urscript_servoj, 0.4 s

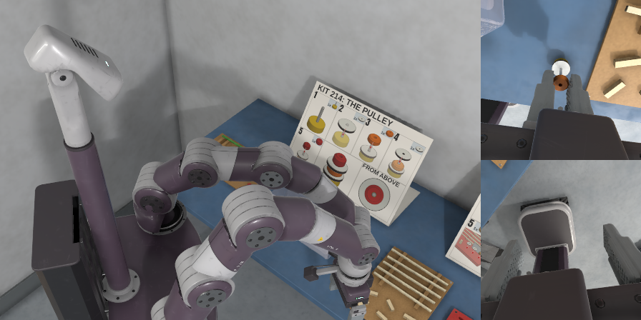R joints -3 21 0 112 0 46 3, 427 -170 233, 0 0 -100, 0 -100 0, 94. L joints -21 49 24 63 0 44 56, 521 14 55, -1 1 -100, 57 -82 -1, 18. Torso joints 712. Base. Camera 60 -737 1319, 16 69 -70, 97 -23 0
servoj([-0.0543, 0.3632, 0.0076, 1.9616, -0.0012, 0.8087, 0.0549]) # right
rq_move(0) # right
servoj([-0.3626, 0.8623, 0.4148, 1.1021, -0.0023, 0.7752, 0.9756]) # left
rq_move(206) # left
set_torso([0.712])
set_base([0.000, 0.000, 0.0000])

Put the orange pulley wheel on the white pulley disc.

servoj([-0.3613, 0.8832, 0.4194, 1.0927, -0.0023, 0.7584, 0.9742]) # left
rq_move(255) # left
set_base([0.000, 0.000, -0.0004])
